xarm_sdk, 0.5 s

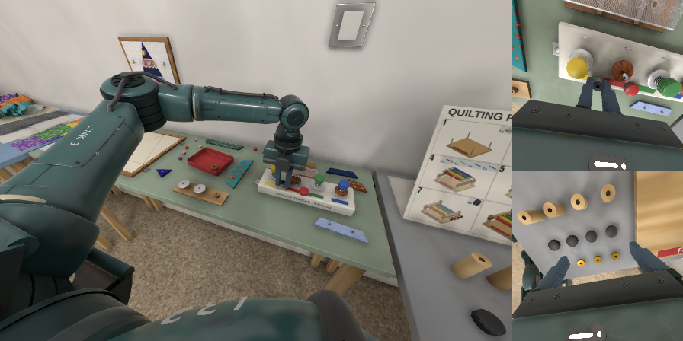R 314 -475 141, 0 0 -100, 0 -100 0, 110. L 482 86 58, 0 -1 -100, 1 -100 1, 16. Base. Head 21 40. Camera 109 30 406, 72 27 -64, 35 -94 0
right.set_servo_cartesian([314.0, -474.6, 141.5, 180.0, 0.0, 0.0])
right.set_gripper_position(850)
left.set_servo_cartesian([481.6, 86.4, 57.8, 179.7, 0.2, 0.4])
left.set_gripper_position(127)
base.move(0.0, 0.0, 0.0)
head.move(20.6, 39.5)

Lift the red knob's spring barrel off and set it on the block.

right.set_servo_cartesian([314.0, -474.7, 141.2, 180.0, 0.0, 0.0])
left.set_servo_cartesian([482.1, 86.4, 49.8, 179.7, 0.2, 0.4])
left.set_gripper_position(204)
base.move(-0.1, 0.1, 0.0)
